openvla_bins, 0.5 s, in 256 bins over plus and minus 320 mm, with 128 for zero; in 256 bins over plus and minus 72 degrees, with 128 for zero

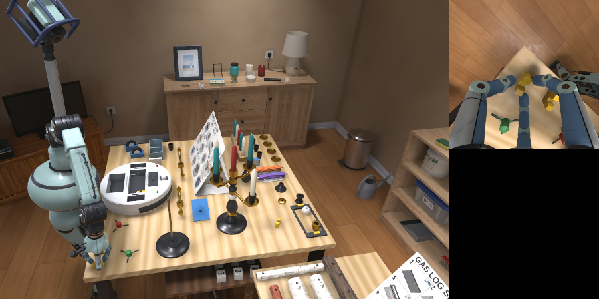R -489 435 1266, -14 86 50, -38 -51 77, 33, tips 0 -24 147, 21 13 147, -21 12 147. Base. Camera 1080, 2 -85 -53

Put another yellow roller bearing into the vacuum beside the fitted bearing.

128 128 128 128 128 128 31 128 131 128 127 127 128 129 127 128 128 128 128
